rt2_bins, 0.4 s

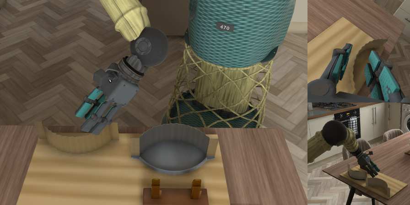R 761 -200 129, 49 -47 -74, -70 -72 0, 39. Camera 1210 146 710, -67 -27 -69, -38 92 2

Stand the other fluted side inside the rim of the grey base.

0 132 122 122 129 127 131 165
